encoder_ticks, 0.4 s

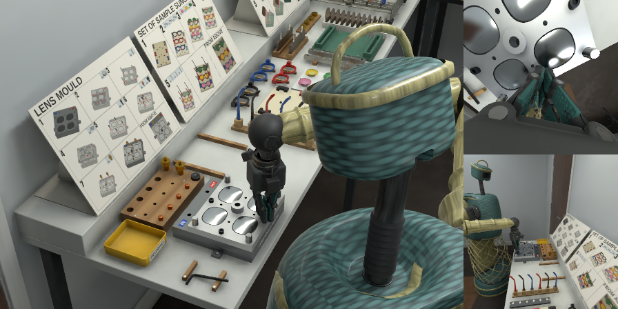R joints 101 49 77 124 -87 -82 84, 615 -146 75, 0 0 -100, -17 -99 0, 4. Torso joints 583. Base. Camera -404 477 1115, 72 -37 -59, -47 -88 -1
3196,2608,2930,3459,1056,1111,3001,4,583,0,0,2048

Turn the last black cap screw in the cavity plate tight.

3191,2608,2929,3458,1050,1113,3530,0,587,0,0,2048
